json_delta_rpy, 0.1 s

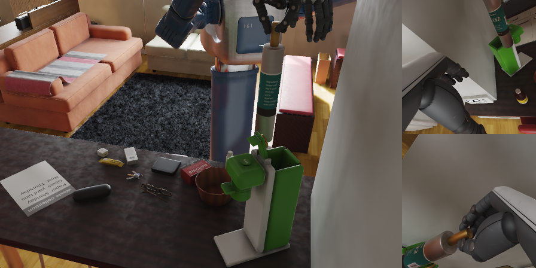R 919 -210 755, 33 3 -94, 60 76 24, 12, tips 23 42 177, 35 78 179, 9 73 177, -14 61 79, -31 59 72. L 604 27 635, 0 0 -100, -100 0 0, 136, tips 21 16 175, 30 -149 177, 6 -149 178, -18 -150 173, -40 -147 146. Camera 1801 -592 1033, -82 16 -55, 19 98 0

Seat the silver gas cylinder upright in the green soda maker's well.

{"right": {"position": {"x": 14.5, "y": 3.8, "z": 0.0}, "grip": 0.00}}
